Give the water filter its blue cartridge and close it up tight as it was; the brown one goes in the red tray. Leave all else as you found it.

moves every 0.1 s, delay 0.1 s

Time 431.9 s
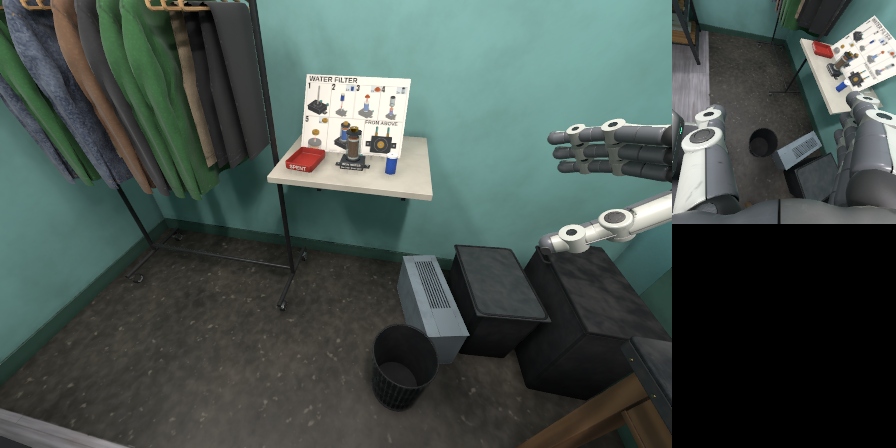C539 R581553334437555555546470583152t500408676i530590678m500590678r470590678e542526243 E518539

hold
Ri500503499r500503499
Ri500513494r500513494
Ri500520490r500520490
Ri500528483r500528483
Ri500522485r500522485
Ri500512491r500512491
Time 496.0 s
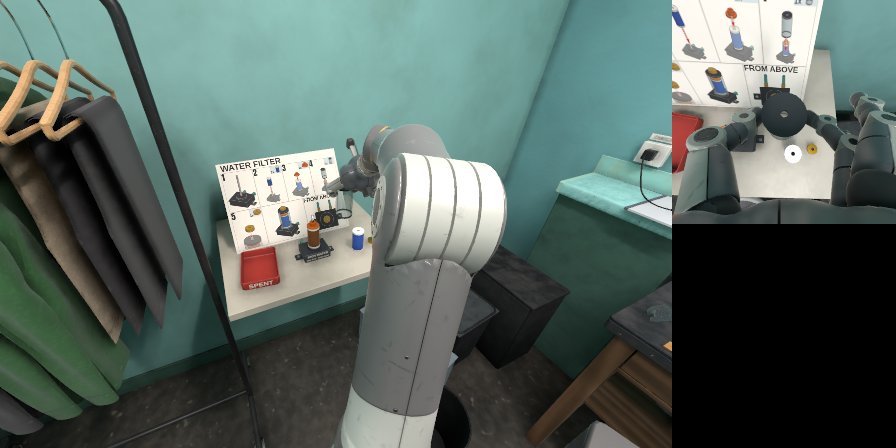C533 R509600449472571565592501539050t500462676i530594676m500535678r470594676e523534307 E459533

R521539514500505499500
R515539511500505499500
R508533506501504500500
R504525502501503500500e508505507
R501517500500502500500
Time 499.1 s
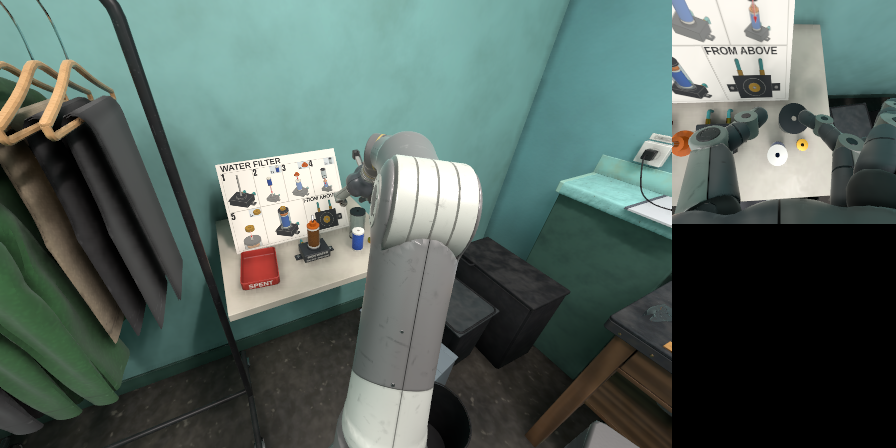C533 R514609453481580557594499533040t500466675i530624658m500529677r470621661e522537316 E459533

R467474479484495493500t500502500m500497500r500501499
R464479478484496493500t500505499i500499500m500492498r500496503
R463486478485496493500t500501500i500502498m500498500r500501500
R465493480486495494500i500504496m500502501
R473500484489496496500i500503497
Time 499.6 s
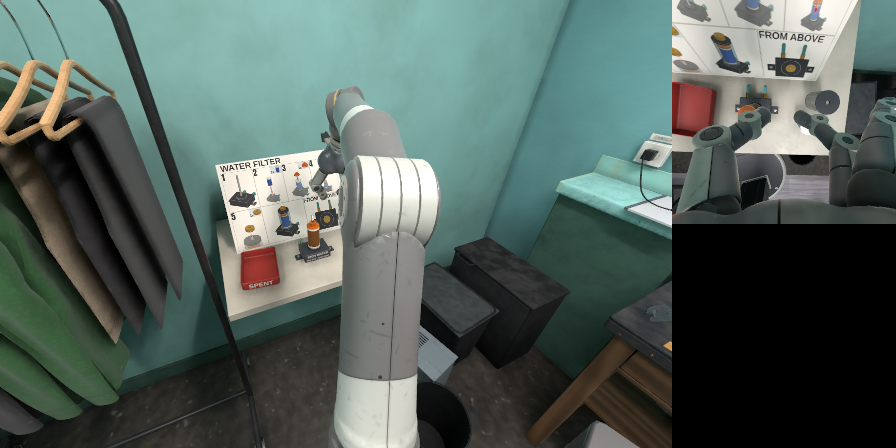C533 R496596441489594531591497541030t500470675i530619662m500523677r470622659e513539321 E459533

R480505488491497497500i500505496m500503501e495507513
R485508491493498497500i500503497
R488512494493498497500m500501500
R488521494491497497500i500505496
R489529495490497496500
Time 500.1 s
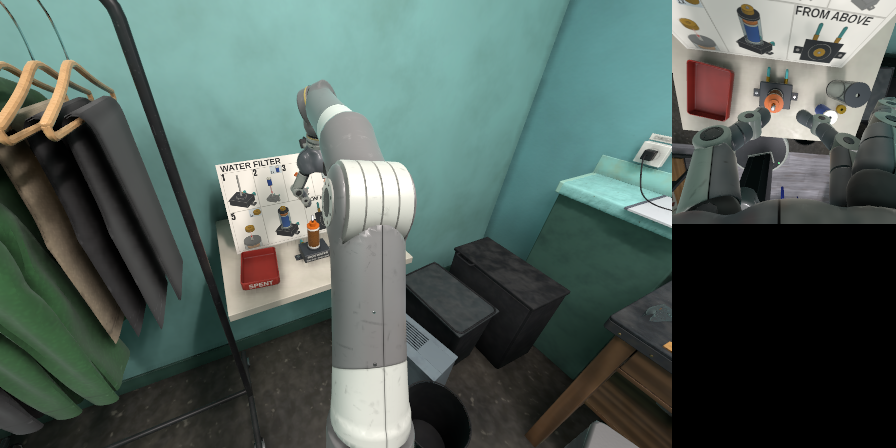C533 R485599434494599515589498546035t500469676i530620661m500527678r470624657e509542328 E459533

R493531497491497496500i500505496
R496527499492497497500i500504496
R499521500i500502498
R500516500
R500507499
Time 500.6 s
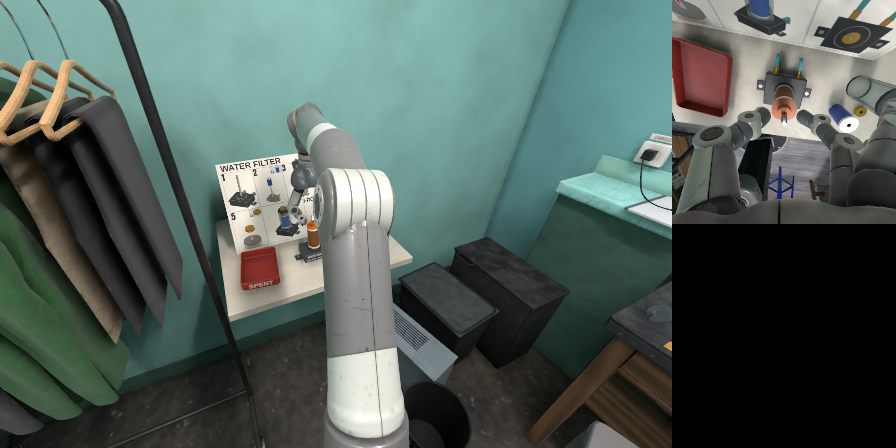C533 R482614432499600500586501551035t500469676i530625657m500528678r470624657e506549336 E459533

hold
R500500500
hold
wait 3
R501500499t500504500m500496500
Rt500510500m500495500
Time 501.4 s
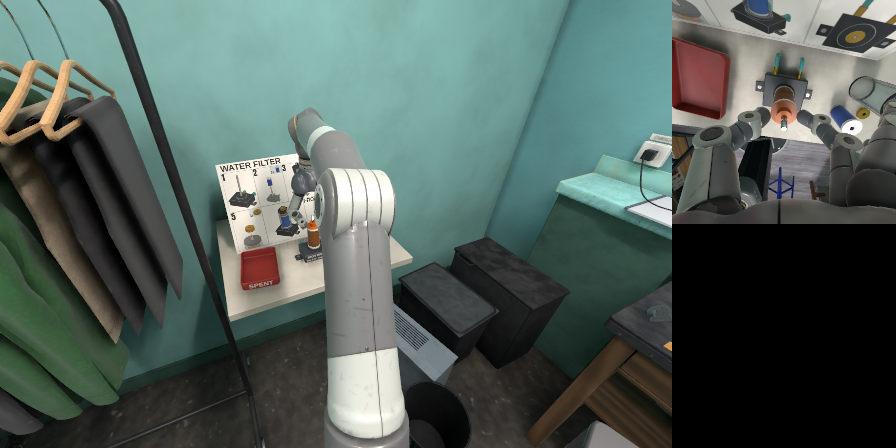C533 R482616432499600500586500551035t500469676i530625657m500528678r470624657e506548336 E459533

Rm500495500
Rt500504500m500495500
Rm500499500
Rt500502499i500498502m500495498r500499501
Rt500506498i500493506m500491497r500493506
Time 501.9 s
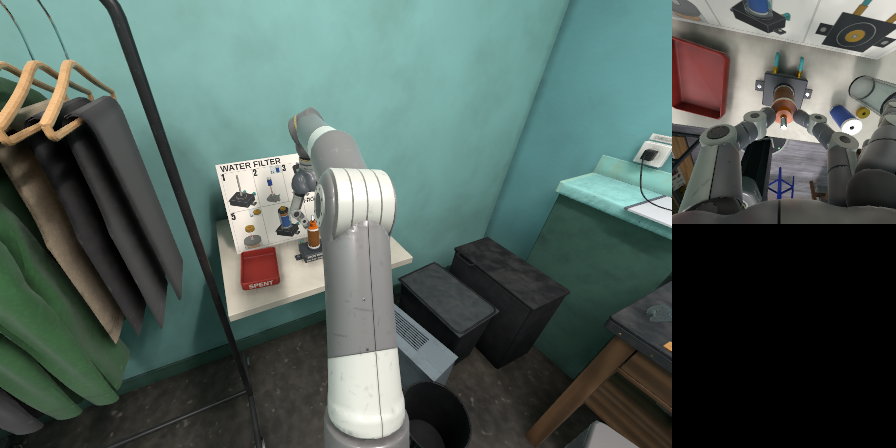C533 R482616432499600500586500551023t500476676i530625657m500523678r470624657e506548336 E459533

Ri500493506m500491497
R500499500i500492506r500492506
R500493500i500492506r500492506
R500486500i500492506r500492506
R500479500i500492505r500492505
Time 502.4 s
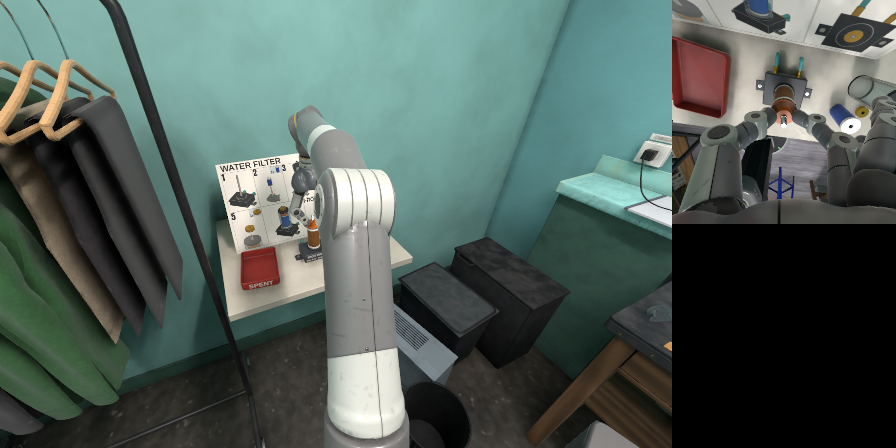C533 R482614432499600500586501551020t500478675i530614665m500521678r470614666e506548336 E459533

R500475500i500492505r500492505
R500479500i500492505r500492505
R500486500i500492505r500492505
R500493500i500492504r500492504
hold
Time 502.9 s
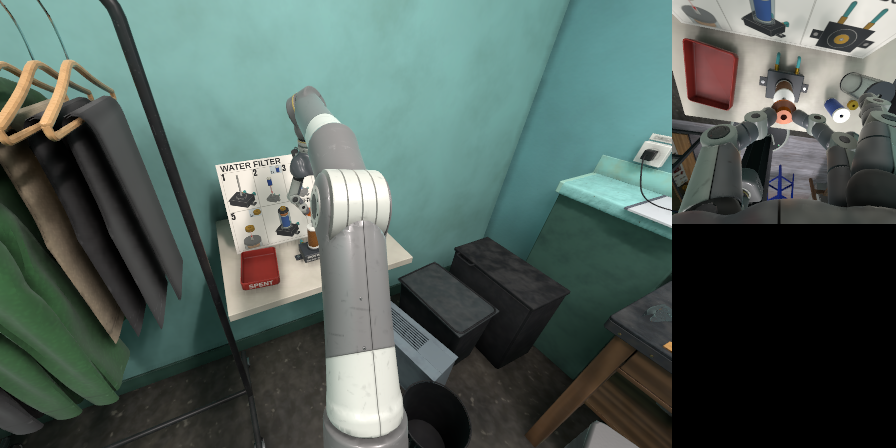C533 R482603432499600500586500551020t500478675i530602673m500521678r470602673e505549336 E459533

hold
Ri500496502r500496501
hold
hold
R502495499500501499500
R505491498500502499500
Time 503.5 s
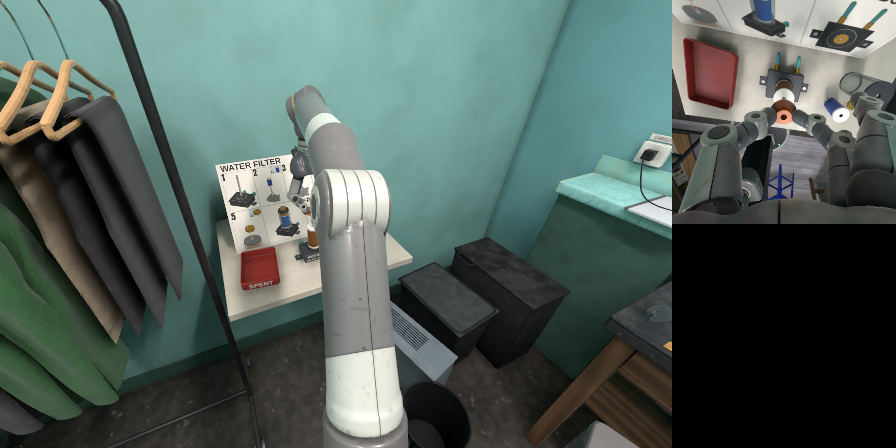C533 R482603432499600500586500550020t500478675i530595677m500521678r470594676e505549336 E459533

R511492496500503500500
R518497494500504500500
R527507491500506500500
R534517488499507500500
R536527487499508501500
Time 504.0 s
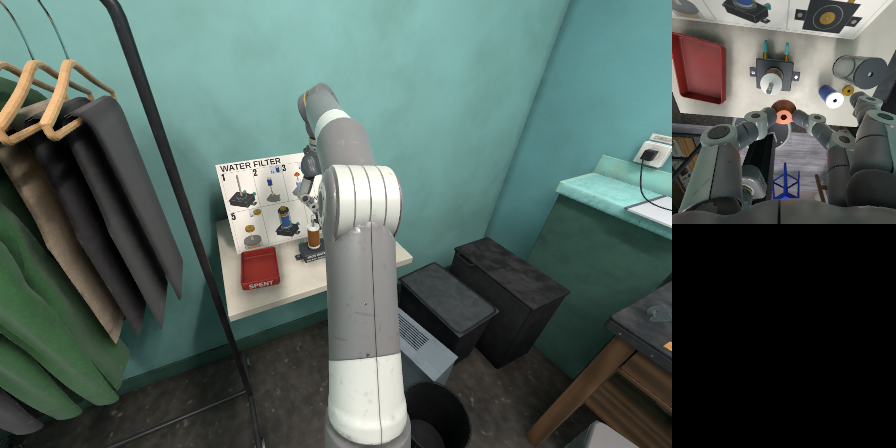C533 R492603428500600500590500543020t500478675i530594677m500521678r470594676e508546332 E459533

R533535489500509500500e516490484
R528541490501509500500
R524545492500509500500
R517546494500509500500
R512546496500509500500
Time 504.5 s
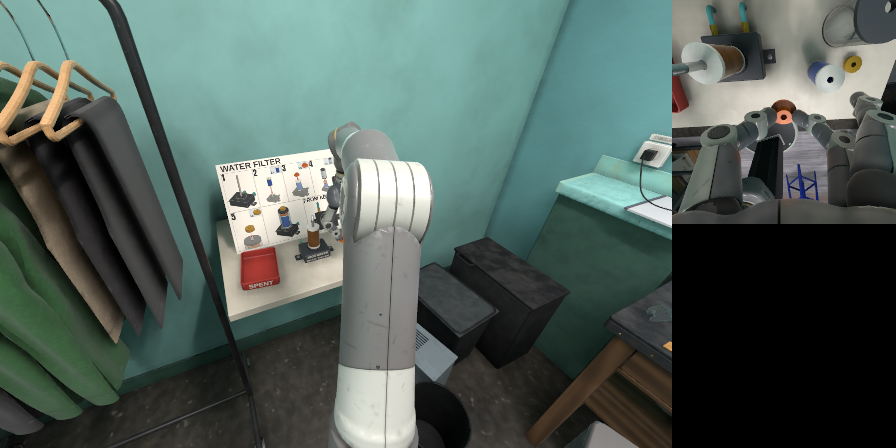C533 R508625423499600500596501527019t500478675i530594677m500521678r470594676e515541325 E459533

R507539497500507499500
R503530498500505499500
R500521499501503500500
R501514500i500500499r500501500
R500507500t500502499i500508496m500496498r500509496
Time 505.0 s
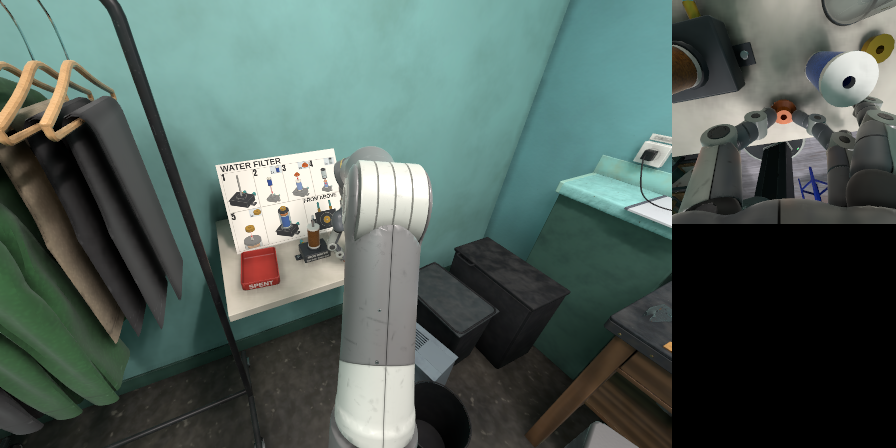C533 R511643422500600500599500517019t500478675i530594677m500521678r470594676e515543328 E459533

Rt500496500i500519490m500502500r500520489
Rt500492501i500521488m500506501r500523486
R500500500t500492501i500516489m500507501r500519487
Ri500511491r500512491
Ri500510492r500508494
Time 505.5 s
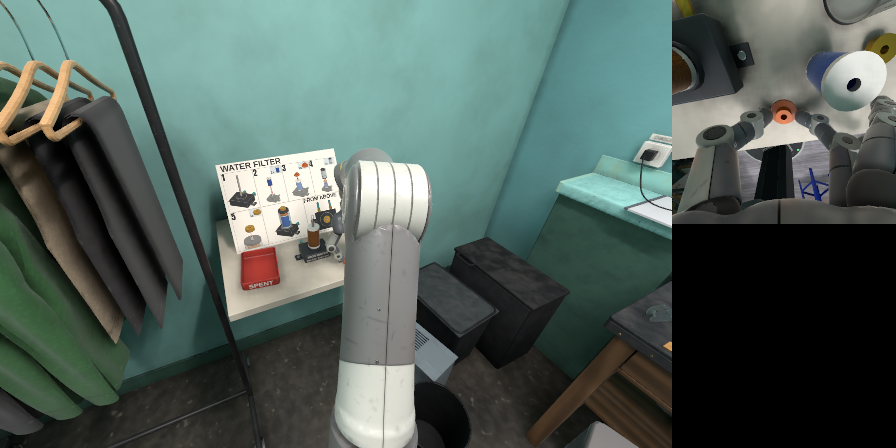C533 R511644422500600500599500517031t500472676i530616664m500526678r470619662e515543328 E459533

R500498500t500496500m500503500
R500491500t500489500m500510500
R500483500501499501500t500490500
R500475499505496503500
R499470499509492504500
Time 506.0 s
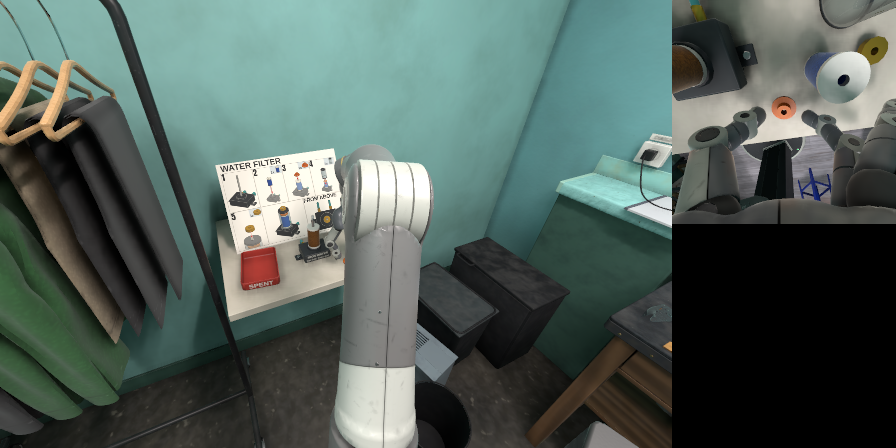C533 R511639422498600502598501519051t500462676i530625657m500536678r470625657e515542326 E459533

R496467500511490506500
R493466501512490507500
R491467502512490506500
R488468503512490506500
R483470505512490507500
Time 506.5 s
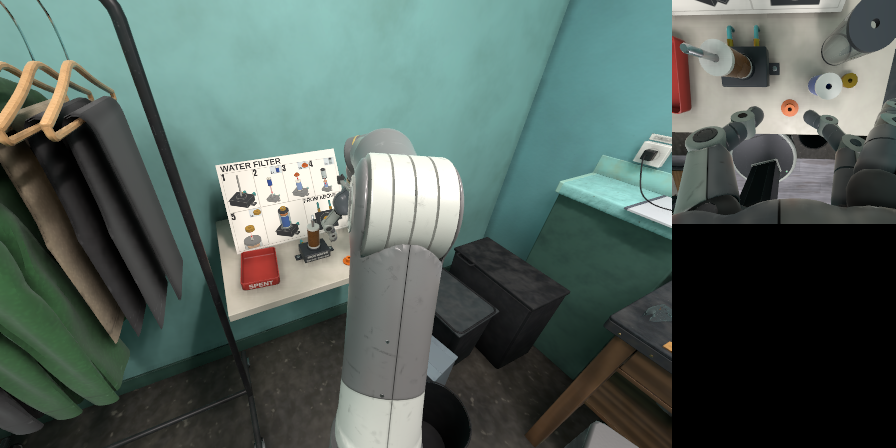C533 R507620423486596522592505538054t500460676i530625657m500538678r470625657e516535312 E459533

R481473506512490507500
R476477507513489507500
R473483508513490507500
R473491508511491506500
R476497508510492505500
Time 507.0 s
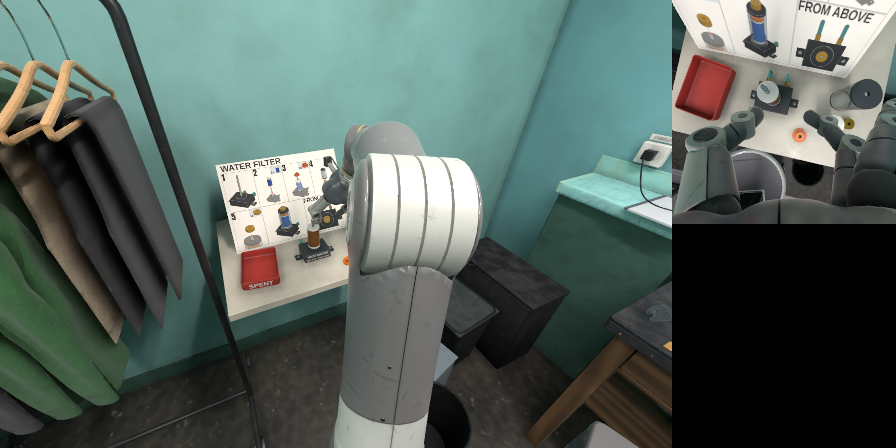C533 R494608427468586539582505557054t500460676i530625657m500538678r470625657e515532303 E459533

R482502506507494505500
R487504504505496504500
R490509504505496503500
R490512503506495503500
R492517502507494504500e509502503
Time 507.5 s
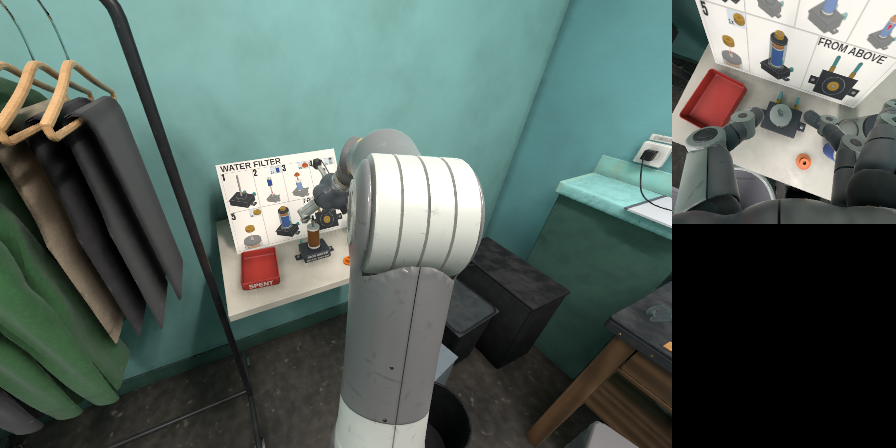C533 R485610430457578546575503566054t500460676i530625657m500538678r470625657e516532303 E459533

R495521501507494504500
R499523501505497503500
R499522500502499501500
R499518500
R500514500
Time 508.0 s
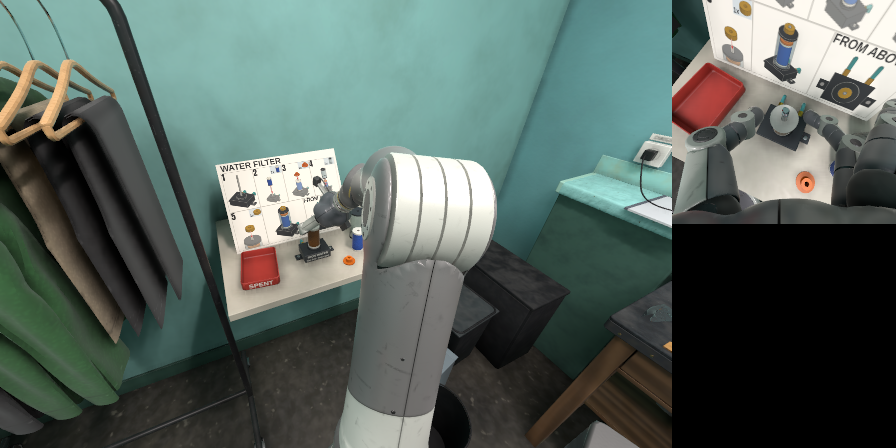C533 R483621431451572549570500571054t500460676i530625657m500538678r470625657e520533306 E459533

R500509499
hold
hold
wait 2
R501500500
R502500500t500505500m500495500
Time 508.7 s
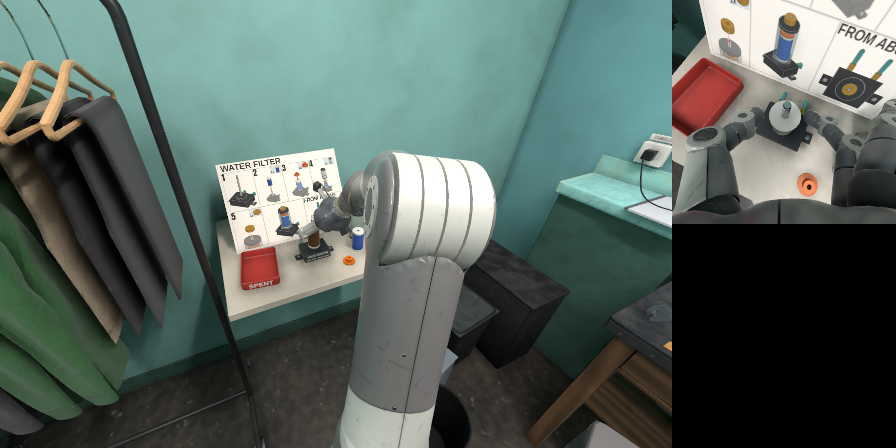C533 R483624431451572549571500571054t500460676i530625657m500538678r470625657e520534307 E459533

Rt500512500m500488500
Rt500504499i500499500m500495499r500499501
Rt500503500i500500499m500497500r500499500
Rt500501500i500501499m500498500
Rt500505499i500499501m500492498r500498501
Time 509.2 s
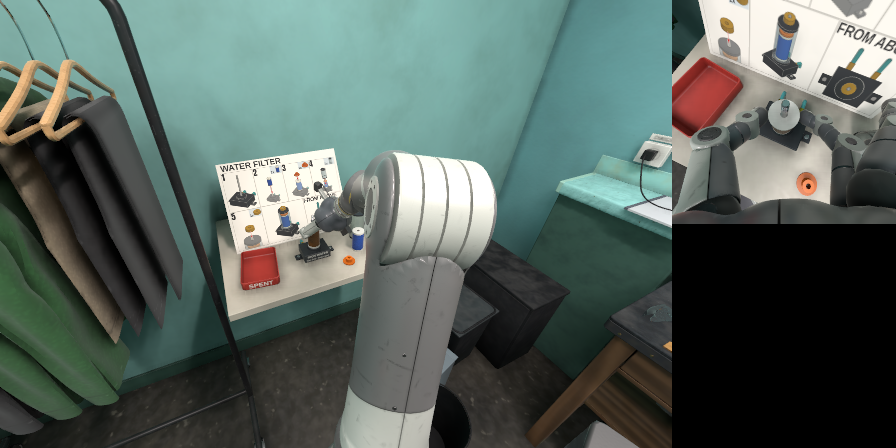C533 R483624431451572549571500571041t500466676i530624657m500530678r470623658e521534307 E459533

Rt500503500i500501500m500497500r500501499
Ri500500501m500497500r500501500
Rt500505499i500496503m500493498r500498502
Rt500509498i500493506m500487496r500493506
R500499500t500509497i500490508m500486495r500493506
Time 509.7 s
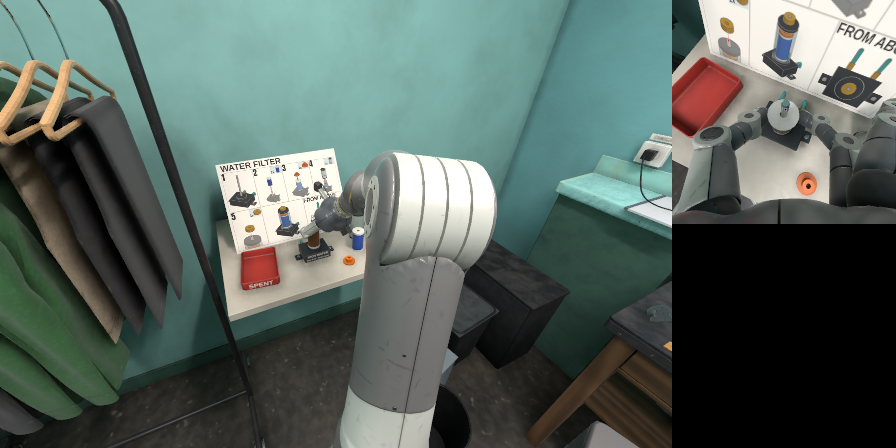C533 R483624431451572549571500571033t500469676i530621660m500526678r470623659e521534307 E459533

R500492500t500510497i500493505m500486496r500492506
R500484500i500495504r500492506
R500474499i500498501r500492506
R500466499r500492505
R500460500r500492505
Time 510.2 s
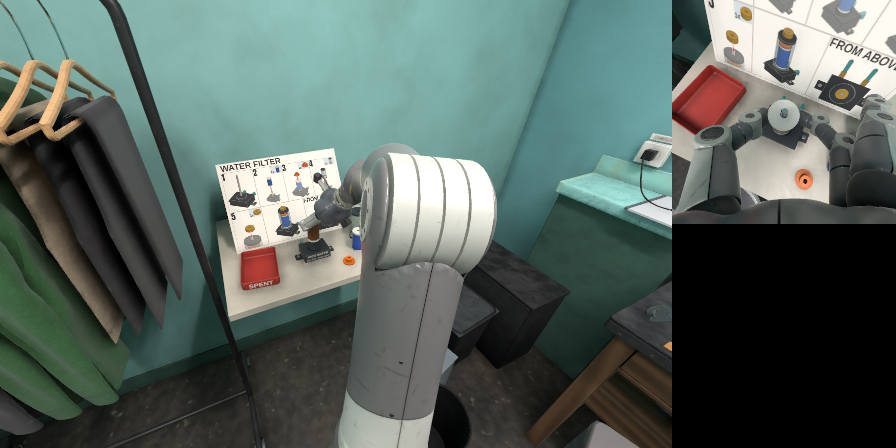C533 R483615431451572549571500571032t500470675i530608670m500525677r470611668e519533304 E459533

R500459500i500496503r500492505
R500461500i500494504r500492505
R500467500i500495503r500493504
R500476500i500501499r500496502
R500486500i500501499
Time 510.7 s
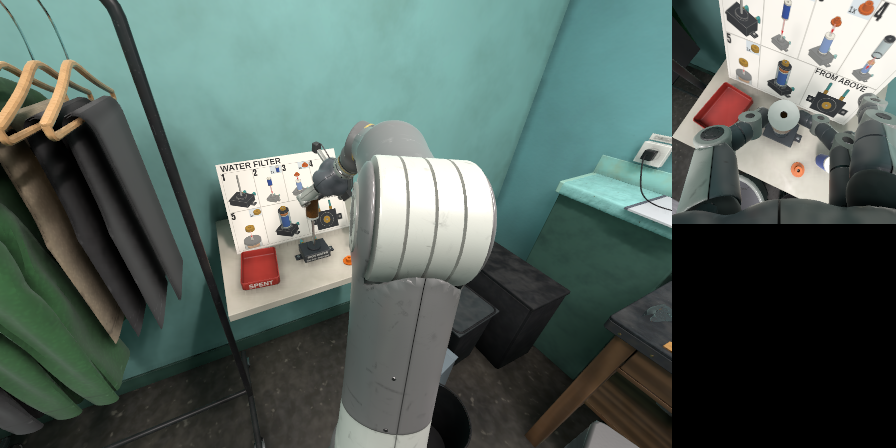C533 R483595431451572549571500571032t500470675i530603673m500526678r470599675e516531299 E459533

R500494500i500499500r500499500
hold
Ri500496502r500498501
Ri500495502r500497501
hold
Rt500508498i500496502
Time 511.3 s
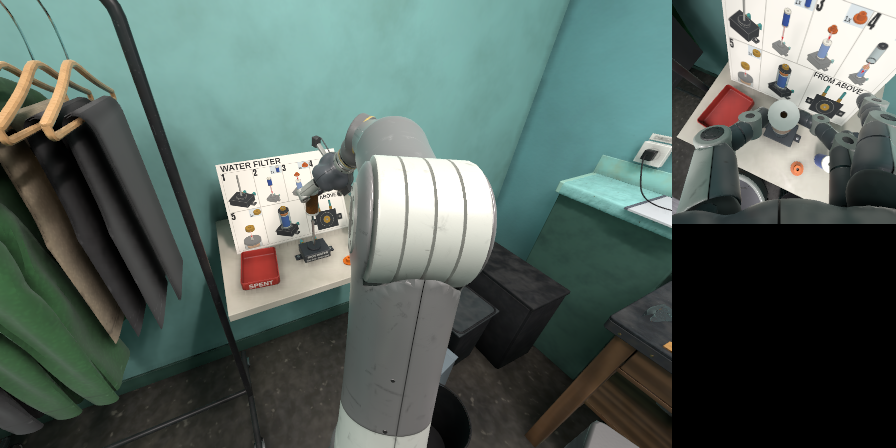C533 R483593431451572549571500571032t500470675i530600674m500526678r470597676e516531299 E459533

Ri500496502
hold
R500499500
R498495499500499500500
R495492497500498500500
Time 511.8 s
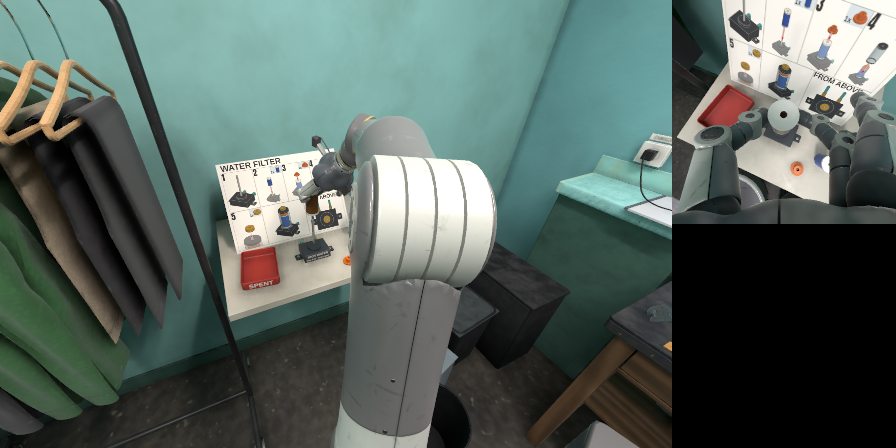C533 R483592431451572549570500571032t500470675i530595676m500525678r470595676e516531299 E459533

R489493493500498500500
R481496489500497500500
R472502484500495500500
R466508481500494500500
R463515479500494500500
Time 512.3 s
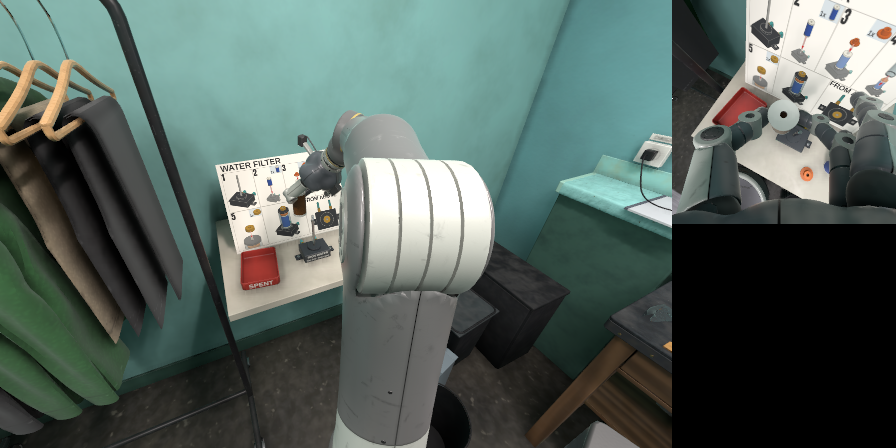C533 R473591425448572545565500576032t500470675i530595677m500525678r470595676e514530296 E459533

R463520479500494500500
R464524479500494500500
R467528481500493501500
R470532483500493501500
R474534485500494500500
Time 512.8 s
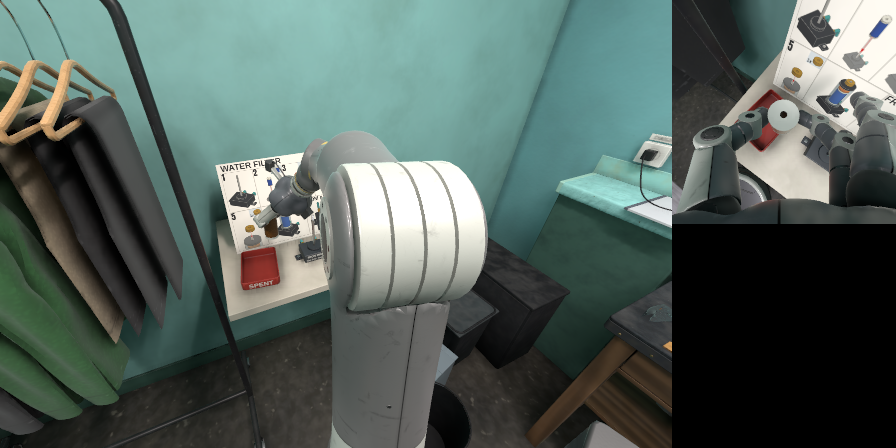C533 R453604414442572539556500583032t500470675i530595677m500525678r470595676e510529293 E459533

R481531489500495500500
R488527493500496500500
R494521496500497500500
R496515497499498500500e506502509
R498513498500498500500
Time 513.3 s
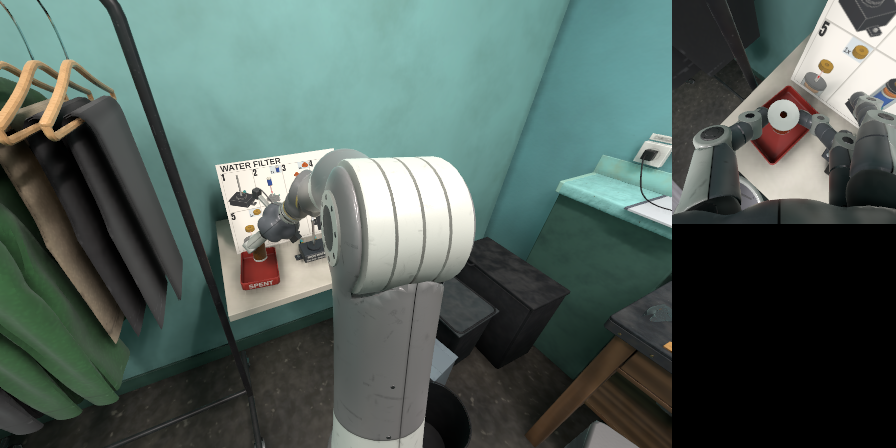C533 R445619409439572534549500587032t500470675i530595677m500525678r470595676e511530297 E459533

R500512500500498500500
R499508500
hold
hold
hold
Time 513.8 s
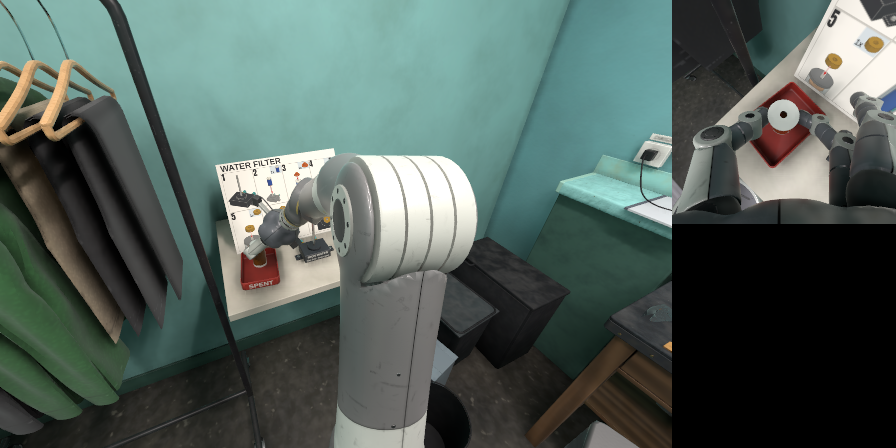C533 R444624409439572532547500588032t500470675i530595677m500525678r470595676e513531301 E459533

R500506500
R500512500
R500515500
R501515500
R500512500
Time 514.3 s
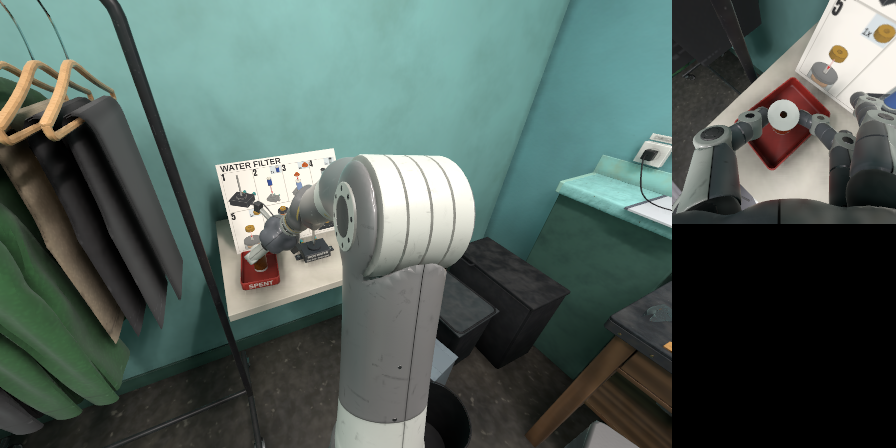C533 R444629409439572532547500588032t500470675i530595677m500525678r470595676e514532303 E459533

R500509500t500506499m500490497
R500506499t500502499m500497499
Rt500499500m500501500
Rt500498500m500502500
Rt500497500m500503500
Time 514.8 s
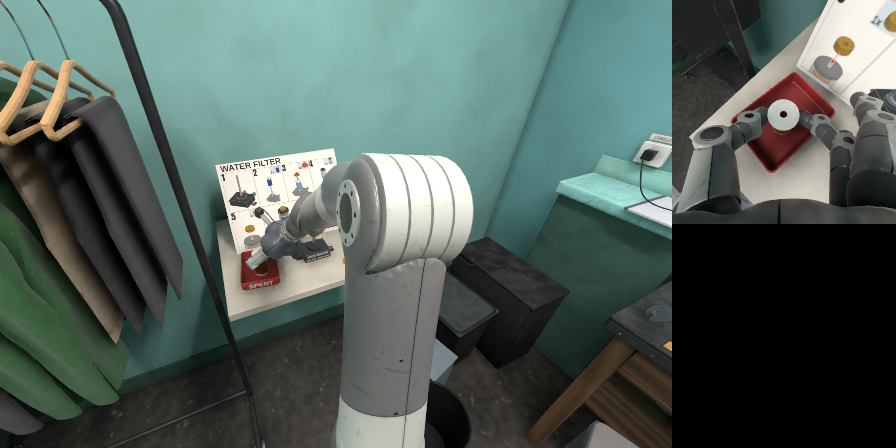C533 R444632409439572532547500588034t500469676i530595677m500527678r470595676e514533306 E459533

Rt500496500m500504500
Rt500491500i500515492m500510500r500514492
Rt500493500i500522487r500517491
Ri500522486r500517490
Ri500515489r500515490
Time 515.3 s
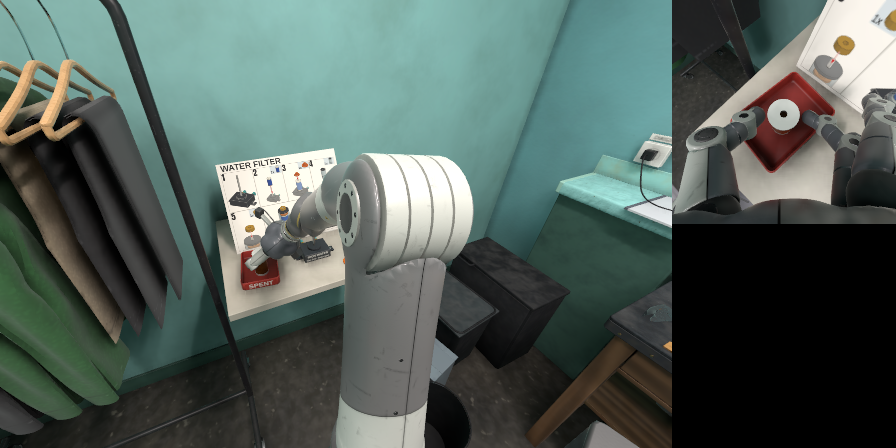C533 R444633409439572532547500588052t500461676i530611668m500536678r470608669e514533306 E459533

Ri500510492r500513490
Rr500510492
Ri500504497r500506495
hold
hold
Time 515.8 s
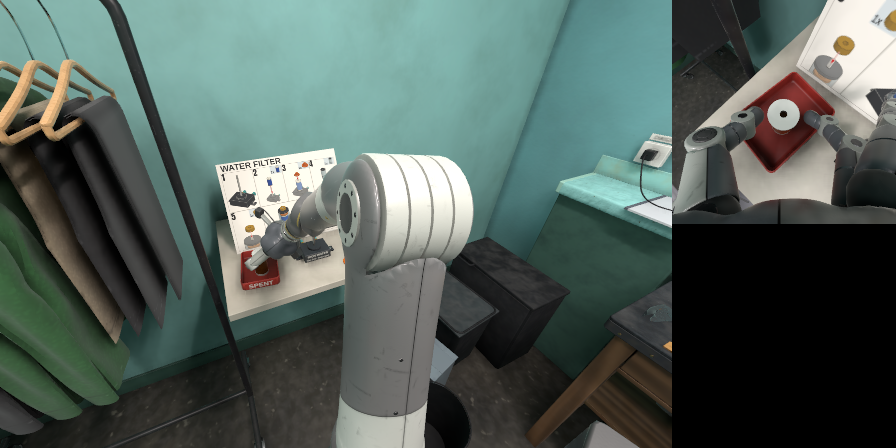C533 R444633409439572532547500588054t500460676i530624657m500538678r470624658e514533306 E459533

R500491500
R500482500
R501476498500502500500
R503475497500503500500
R505478496500503500500
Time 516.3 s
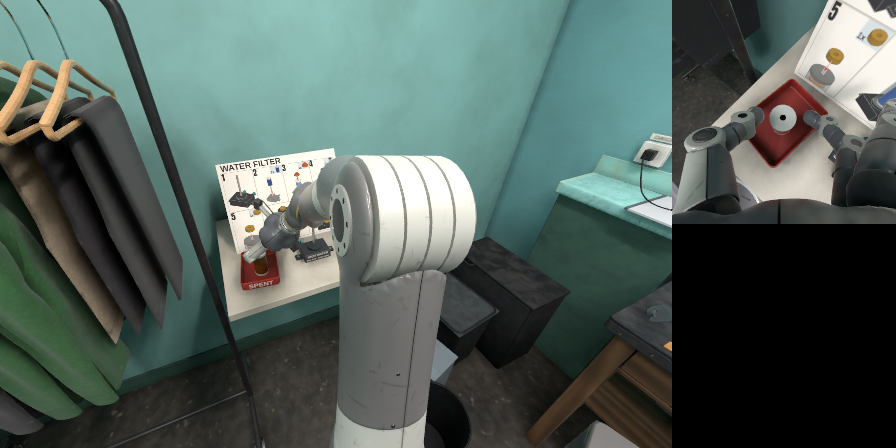C533 R445624408439572534549500587054t500460676i530625657m500538678r470624657e513531301 E459533

R508484495500504500500
R516485491500506500500
R525483487500508500500
R534484485500509500500
R541489487500510500500
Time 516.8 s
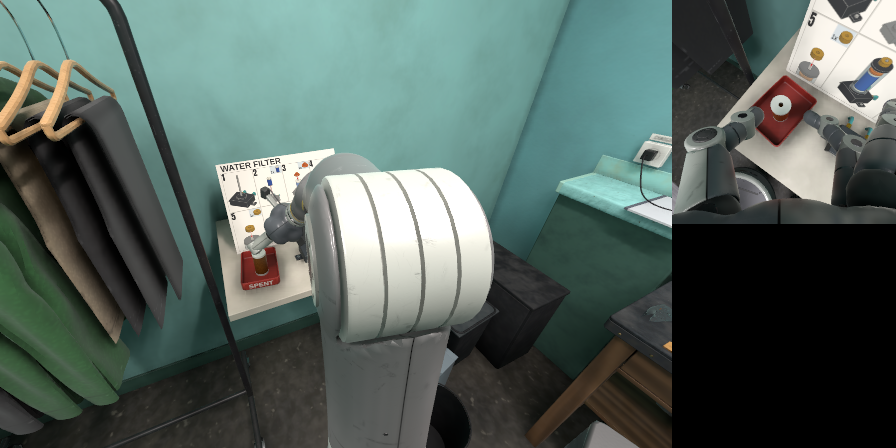C533 R454614403444572541559500581054t500460676i530625657m500538678r470624657e508529287 E459533

R545494493500511500500
R546497499500511500500
R546501506500511500500
R545504512500511500500
R544507520500511500500
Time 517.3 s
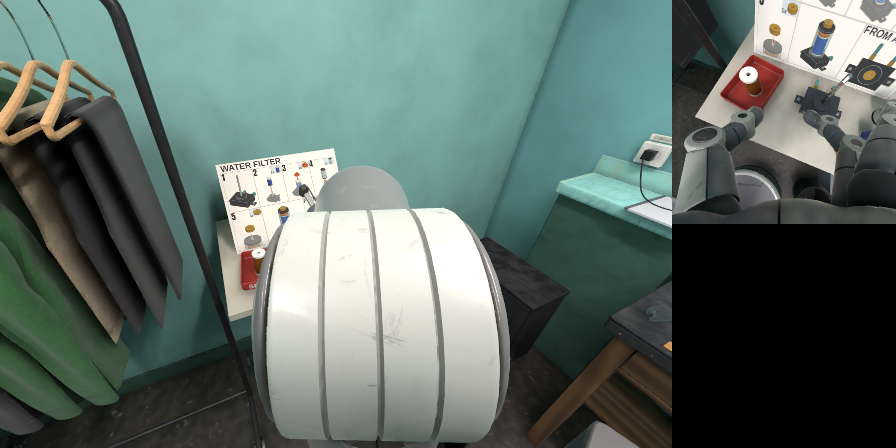C533 R479612403453571552574500567054t500460676i530625657m500538678r470624657e504528274 E459533

R543508526500512500500
R540509530500513500500
R538510533500513500500
R535510535500512500500
R533510535501512499500
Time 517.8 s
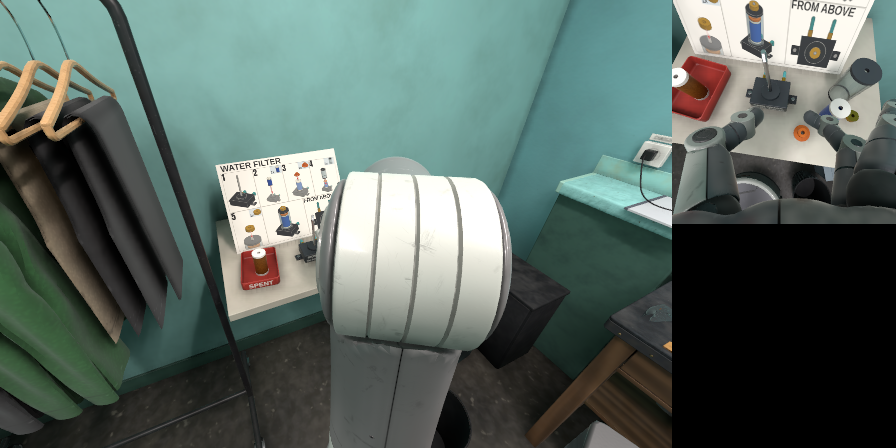C533 R502617418466571561588501548054t500460676i530625657m500538678r470624657e511528285 E459533

R529509531501511499500
R523508526501509500500
R518506518501507500500
R513504511501505499500e508503508
R511504508501504499500
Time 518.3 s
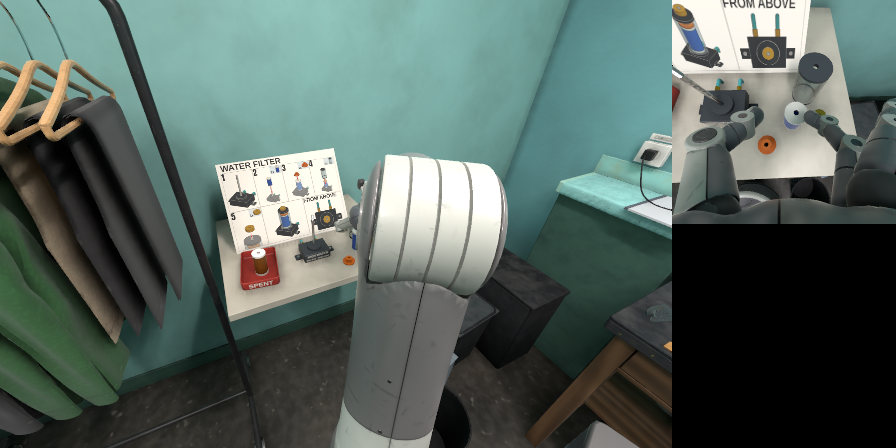C533 R516622432476571566594501533054t500460676i530625657m500538678r470624657e518531298 E459533

R512504507500504500500
R507502505
R502500501
hold
hold
hold
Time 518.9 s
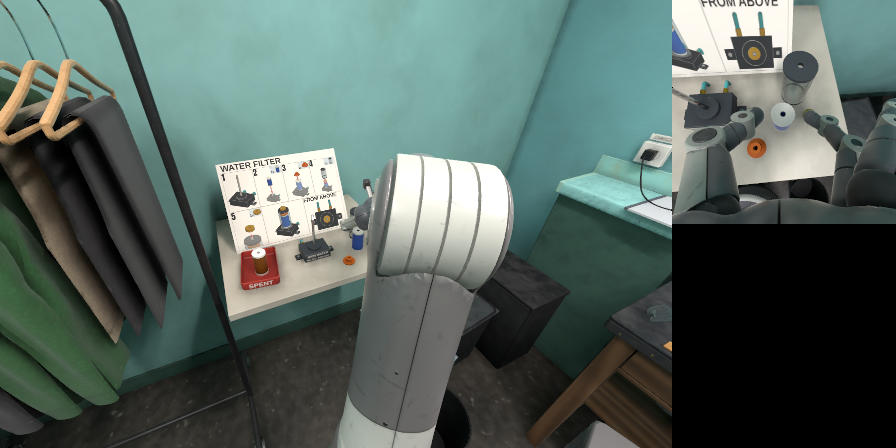C533 R520623435479571567596500529054t500460676i530625657m500538678r470624657e520532300 E459533

R499507503
R497514506
R497517506
R498516504t500504500m500496500
R500515502t500512500m500489500
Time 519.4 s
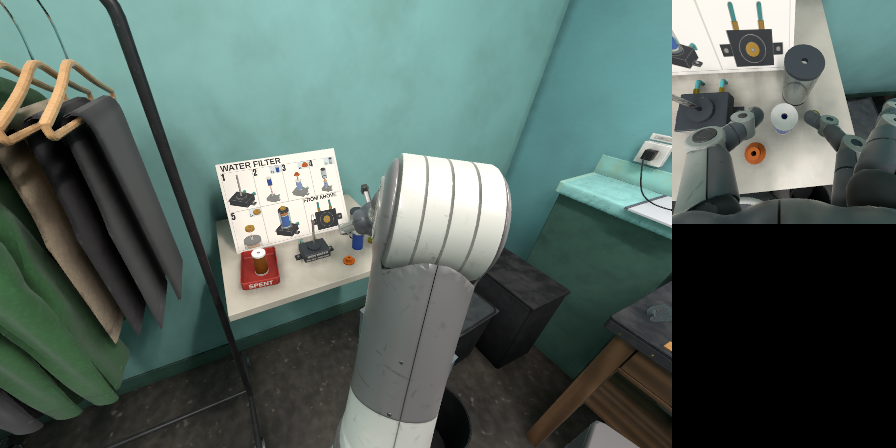C533 R519629437479571567596500529054t500460676i530625657m500538678r470624657e522533304 E459533

R500512501t500501500m500499500
R500507500t500504499i500499501m500495499r500498502
Rt500503500i500500499m500497500r500501500
hold
Rt500504501m500497501
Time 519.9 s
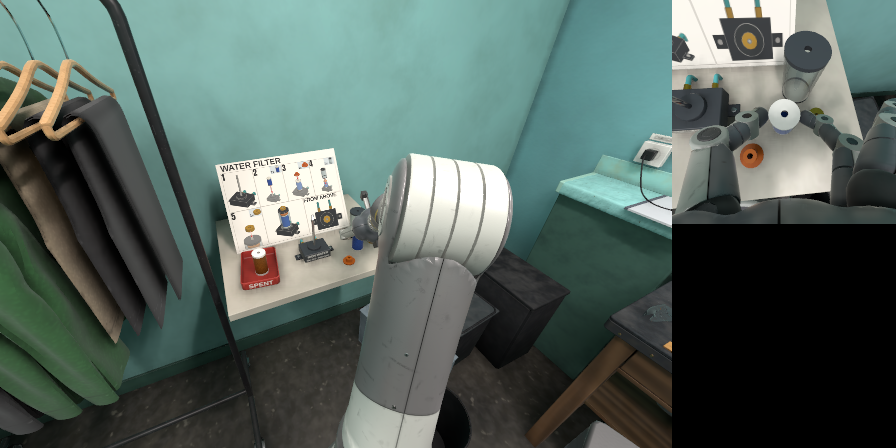C533 R519633438479571567596500529039t500467675i530623658m500530677r470625657e524534306 E459533

Rt500501500i500503497m500499500
Rt500504499i500503498m500493498r500499501
Rt500508498i500499501m500487497r500495504
Rt500510497i500494504m500485496r500491508
Ri500491507m500487496
Rt500510497i500492506m500487496r500492506
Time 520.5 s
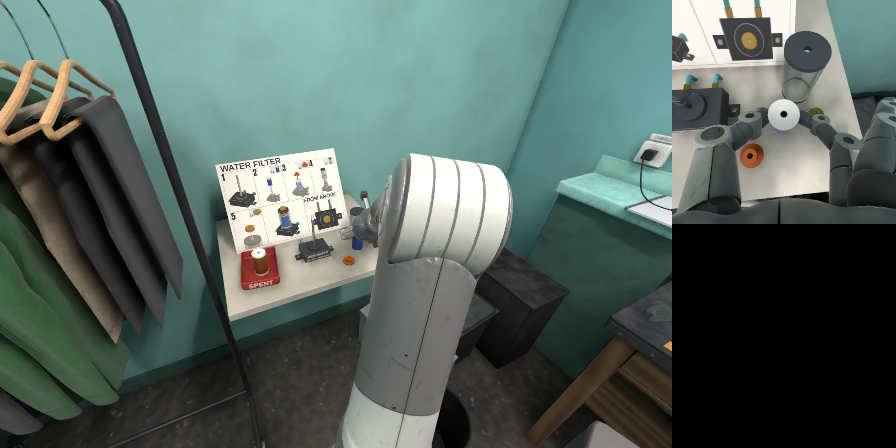C533 R519633438479571567596500529032t500470676i530619662m500526678r470620661e524534306 E459533

Ri500492505r500492506
Ri500492505r500492505
Ri500492505r500493505
Ri500492505
Ri500493504r500496502
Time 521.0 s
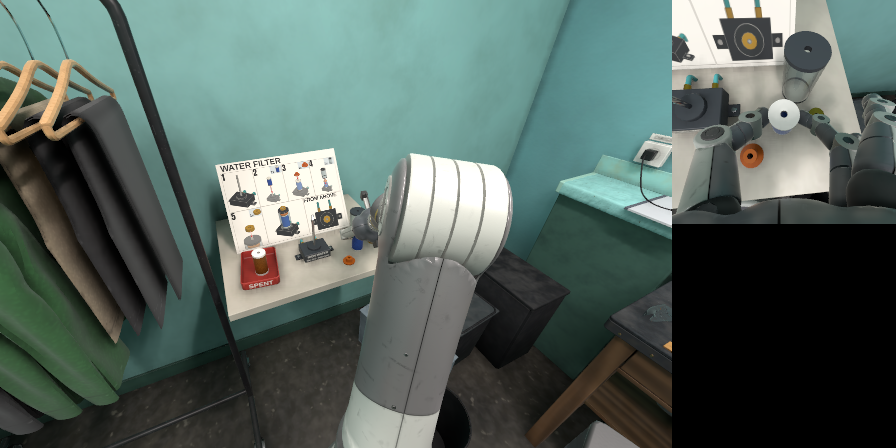C533 R519633438479571567596500529032t500471675i530606671m500526677r470608670e524534306 E459533

R500498500m500486496r500501499
R499490500r500502499
R498480500500499500500i500498501r500498501
R494468498500497500500
R491459497500495500500i500498501m500487496r500498501
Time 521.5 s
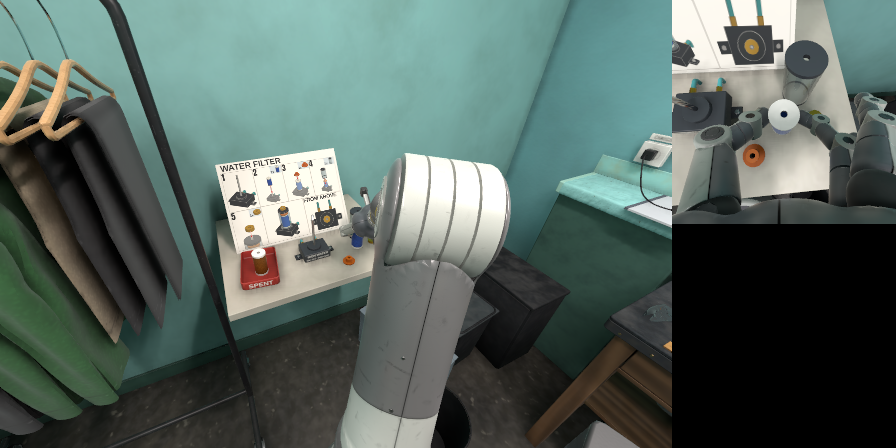C533 R519629438479571567595500530032t500471675i530599675m500526678r470607671e522533305 E459533

R482454496500494500500r500498501
R476455496500494500500
R470458495500494500500
R466461493500494500500i500499500r500498501
R462464492500494500500
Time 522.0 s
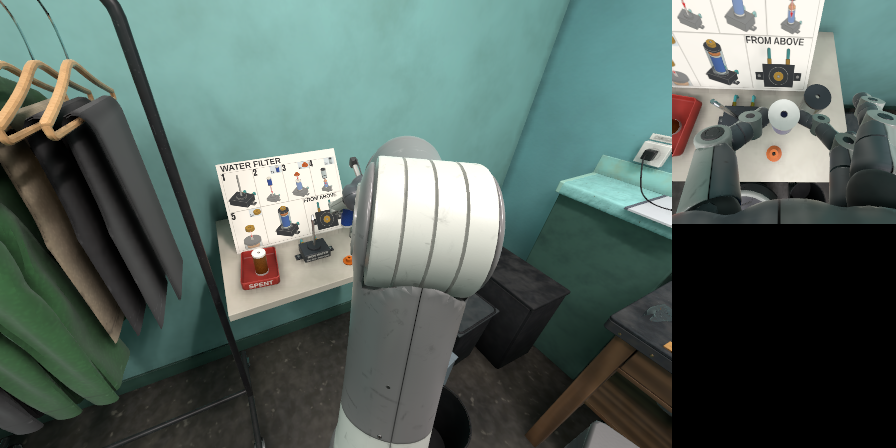C533 R508605435472571565592500539032t500471675i530598675m500526678r470602673e516530296 E459533

R460468493500494500500
R462476493500495500500i500498501r500498501
R466484493500496501500
R475494495500496501500
R484503498
